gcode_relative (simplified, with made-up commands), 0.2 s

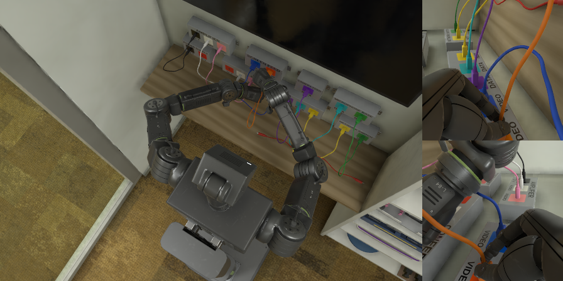R 585 141 1145, 70 1 -71, 0 100 1, 0, tips 16 29 105, 17 43 105, 5 37 53, -8 35 48, -18 34 43. L 584 155 992, 70 0 -71, 1 100 0, 0, tips 16 -31 104, 15 -42 105, 6 -38 52, -8 -35 47, -18 -35 43. Base. Camera -109 -154 2504, 25 24 -94, 53 -85 -7

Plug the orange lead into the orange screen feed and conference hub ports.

T1 G91 G1 X5.5 Y1.0 Z-3.9
T2 G91 G1 X-4.6 Y-1.0 Z1.8
